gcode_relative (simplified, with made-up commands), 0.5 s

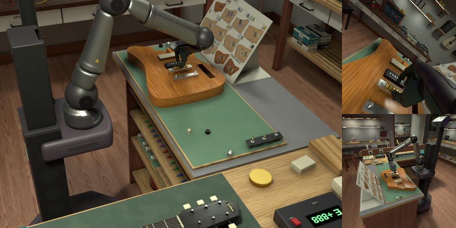R 491 115 956, 0 23 -97, 0 97 23, 10, tips 15 29 124, 15 65 125, 7 44 74, -10 40 66, -22 39 59. Base. Camera -184 -1321 1831, 33 74 -58, 92 -39 2

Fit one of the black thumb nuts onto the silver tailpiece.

G91 G1 X-0.8 Y0.7 Z6.1 A-9.2 B-0.4 C-0.2 S10.4
